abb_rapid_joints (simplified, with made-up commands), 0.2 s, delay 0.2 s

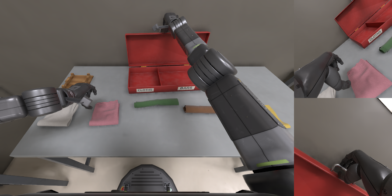R joints 92 -4 -58 8 31 -15 28, 854 -111 1149, 69 4 -72, 72 5 69, 18, tips 15 31 124, 21 64 125, 4 64 125, -12 65 122, -28 67 109. L joints 108 77 -115 139 38 -61 75, 410 260 991, 21 -2 -98, -98 6 -21, 40, tips 15 -9 124, 15 -84 125, 6 -44 74, -10 -40 66, -21 -39 59. Torso joints 311. Base. Head 0 49. Camera 84 2 1397, 64 0 -77, 0 -100 0
T_ROB_R: MoveAbsJ [92.1,-4.2,-58.0,7.8,30.7,-15.3,27.9], v10, fine, tool0;
T_ROB_R: g_MoveTo 17.8;
T_ROB_R: Set_thumb [15.3,31.3,123.8];
T_ROB_R: Set_index [21.0,64.3,125.5];
T_ROB_R: Set_middle [4.3,63.9,125.4];
T_ROB_R: Set_ring [-12.5,64.7,121.7];
T_ROB_R: Set_little [-27.7,66.8,109.3];
T_ROB_L: MoveAbsJ [107.7,76.7,-114.9,139.4,37.8,-60.6,75.1], v10, fine, tool0;
T_ROB_L: g_MoveTo 39.6;
T_ROB_L: Set_thumb [15.0,-9.2,124.1];
T_ROB_L: Set_index [15.1,-83.6,124.9];
T_ROB_L: Set_middle [6.3,-44.0,74.3];
T_ROB_L: Set_ring [-9.9,-40.3,65.9];
T_ROB_L: Set_little [-21.4,-38.9,59.3];
Set_torso [310.7];
Set_base [0.0,0.0,0.0];
Set_head [0.0,48.6];

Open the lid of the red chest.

T_ROB_R: MoveAbsJ [90.8,5.3,-69.2,28.5,26.3,-25.3,44.9], v500, fine, tool0;
T_ROB_R: g_MoveTo 29.0;
T_ROB_R: Set_thumb [15.3,23.1,124.4];
T_ROB_R: Set_index [21.0,67.8,125.5];
T_ROB_R: Set_middle [4.3,68.4,125.4];
T_ROB_R: Set_ring [-12.5,69.2,121.7];
T_ROB_R: Set_little [-27.6,71.2,109.3];
T_ROB_L: MoveAbsJ [107.9,76.7,-114.8,139.5,37.9,-60.7,75.1], v10, fine, tool0;
T_ROB_L: g_MoveTo 39.9;
T_ROB_L: Set_thumb [15.2,-9.0,124.1];
T_ROB_L: Set_index [15.1,-83.8,124.9];
T_ROB_L: Set_middle [6.3,-43.3,73.8];
T_ROB_L: Set_ring [-10.0,-40.3,65.3];
T_ROB_L: Set_little [-21.0,-38.9,59.0];
